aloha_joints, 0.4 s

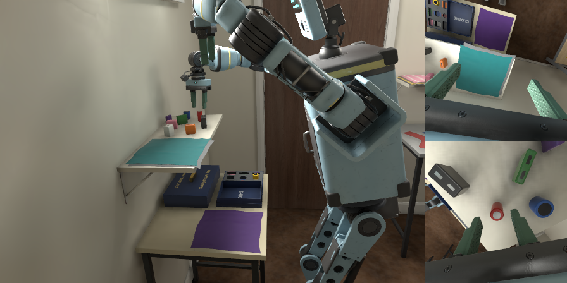R joints 120 41 -100 76 -74 91 -36, 555 -286 407, 3 9 -100, 94 -35 0, 47. L joints 144 20 -89 72 -55 115 -120, 416 115 656, 0 0 -100, 0 100 0, 110. Torso joints 500. Base. Camera 230 1091 751, 18 -92 -35, -98 -17 -8
[2.505, 0.350, -1.548, 1.251, -0.964, 2.012, -2.090, 1.00, 2.087, 0.721, -1.742, 1.318, -1.296, 1.584, -0.623, 0.43, 0.500, 0.000, 0.000, 0.000]

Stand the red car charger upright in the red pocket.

[2.506, 0.350, -1.548, 1.252, -0.964, 2.012, -2.090, 1.00, 2.055, 0.729, -1.750, 1.339, -1.321, 1.550, -0.623, 0.43, 0.500, 0.000, 0.000, 0.000]
